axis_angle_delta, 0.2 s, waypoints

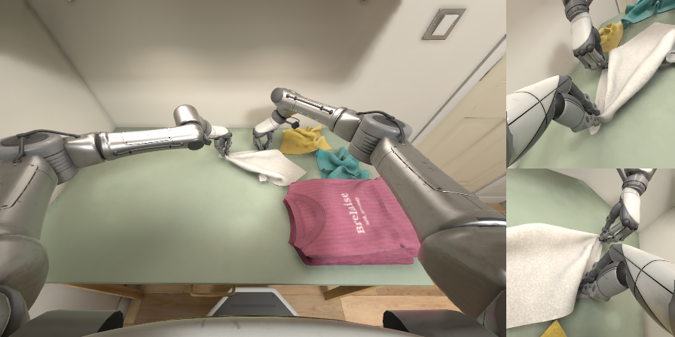R 732 -44 779, 0 -1 -100, -17 99 -1, 0, tips 17 40 135, 25 53 135, 9 55 136, -11 52 132. L 692 123 796, 0 0 -100, -71 71 0, 0, tips 17 -40 135, 26 -54 136, 9 -55 137, -11 -52 132. Base. Head 0 49. Camera 135 1 1328, 66 0 -76, 0 -100 0

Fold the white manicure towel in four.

right position: -0.1 0.0 0.4; rotation: -0.04 0.11 -0.99 0.7; thumb: 0.5 3.8 -1.8; index: -0.5 -2.1 -1.1; middle: -0.3 -1.3 -0.7; ring: 0.0 0.0 0.0
left position: 0.0 0.1 0.3; thumb: 0.5 -4.0 -1.9; index: -0.8 2.2 -1.1; middle: -0.4 1.3 -0.7; ring: 0.0 -0.1 0.0
base: 0.0 0.0 0.0
head: -0.1 0.0
